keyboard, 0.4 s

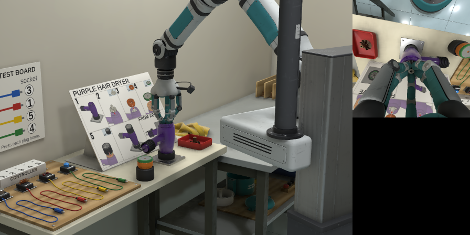R -39 554 1981, 0 100 0, -98 0 -18, 12, tips 0 -14 146, 13 -4 146, 9 11 146, -8 11 146, -14 -5 146. Camera 706, 0 27 96, 100 0 0

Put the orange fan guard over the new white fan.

> a3 r29 s10 z31 thumb 0 -16 0 index 15 -5 0 middle 9 13 0 ring -9 13 0 little -15 -5 0
